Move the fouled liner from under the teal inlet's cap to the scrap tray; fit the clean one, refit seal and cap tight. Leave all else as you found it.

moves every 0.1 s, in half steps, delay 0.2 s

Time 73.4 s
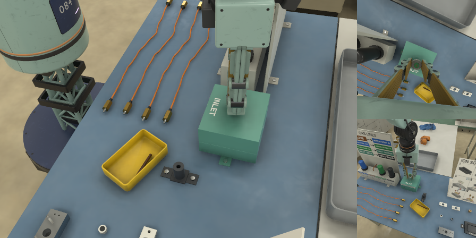C549 R516631375500600500494500400037e465450420

R500502500500516500500
hold
R502500500500494500500
R500500500500468500500
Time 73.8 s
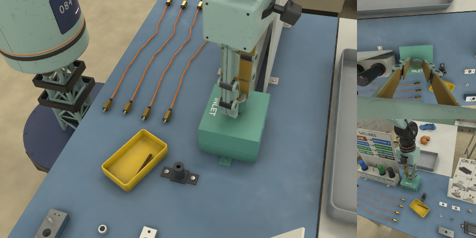C549 R516632375500600500451500413047e465451420

R500500500500436500500
R500500500500422500500
R500500500500420500500
R500500500500420500500
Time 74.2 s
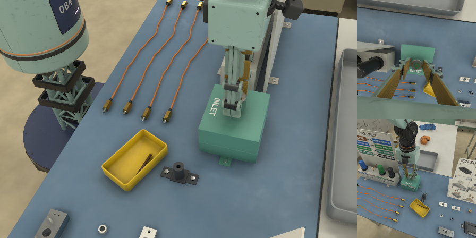C549 R516632375500600500475500403047e465451420

R500500500500420500500
R500500500500420500500
R500500500500420500500
R500500500500420500500
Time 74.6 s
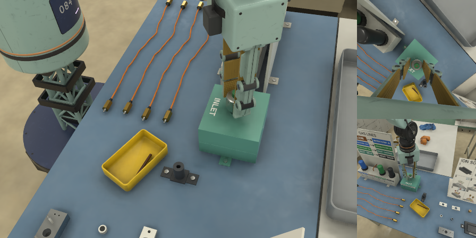C549 R516632375500600500529500404047e465451420

R500500500500422500500
R500500500502420500500
R500500500502420500500
R500500500500422500500
